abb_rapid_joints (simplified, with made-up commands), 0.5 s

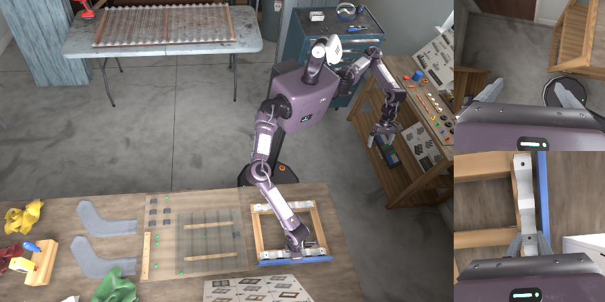R joints 74 43 -92 52 -65 9 34, 595 -348 54, 9 19 -98, 91 -42 0, 31. L joints 89 110 -95 132 -63 -4 90, 357 385 198, 35 -13 -93, -34 -94 0, 110. Torso joints 787. Base. Camera 734 -822 1404, -50 29 -82, 48 88 2
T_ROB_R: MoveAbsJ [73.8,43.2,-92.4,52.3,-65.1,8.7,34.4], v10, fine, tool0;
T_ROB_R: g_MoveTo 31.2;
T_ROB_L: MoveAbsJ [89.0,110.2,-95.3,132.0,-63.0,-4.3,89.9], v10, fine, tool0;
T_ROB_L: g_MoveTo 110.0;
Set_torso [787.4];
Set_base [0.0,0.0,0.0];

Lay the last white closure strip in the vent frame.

T_ROB_R: MoveAbsJ [73.7,43.2,-92.4,52.5,-65.0,8.6,34.5], v10, fine, tool0;
T_ROB_R: g_MoveTo 46.2;
T_ROB_L: MoveAbsJ [89.0,110.1,-95.3,132.0,-63.0,-4.3,90.0], v10, fine, tool0;
Set_base [0.1,0.0,0.0];
